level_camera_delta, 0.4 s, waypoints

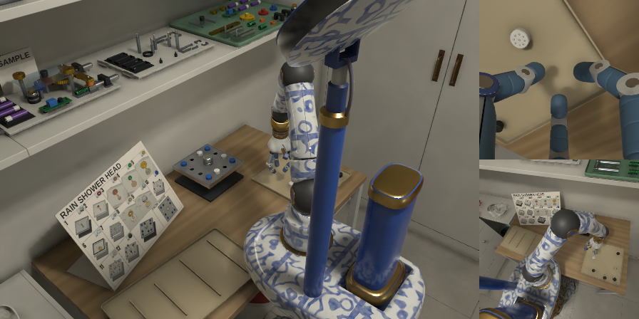R 133 1029 1361, -1 100 0, -94 -1 34, 33, tips 0 -24 147, 21 12 147, -21 12 147. Base. Camera 1118, -1 59 81, 100 2 0

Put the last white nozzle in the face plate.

R550516485500503499501t500500500i499499500m500499500 B500500500
